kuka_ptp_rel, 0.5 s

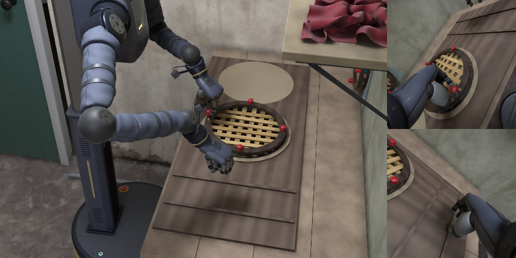R joints 32 74 -71 121 18 -50 75, 431 -318 125, 0 0 -100, 100 -5 0, 14, tips 15 26 124, 15 67 126, 6 43 74, -10 40 66, -21 39 60. L joints 1 25 -48 122 3 -68 23, 350 34 88, 0 0 -100, -84 54 0, 7, tips 15 -31 124, 16 -60 125, 7 -45 63, -10 -43 56, -22 -41 51. Torso joints 860. Base. Camera 541 -1525 1285, -12 76 -63, 99 15 -1

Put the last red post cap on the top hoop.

R: PTP_REL {A1 0.01, A2 0.01, A3 0.00, A4 -0.12, A5 0.08, A6 0.14, A7 -0.06}
R: GRIP(14.1)
L: PTP_REL {A1 0.35, A2 -0.67, A3 -0.34, A4 -0.70, A5 -0.18, A6 -0.09, A7 -0.21}
L: GRIP(0.0)
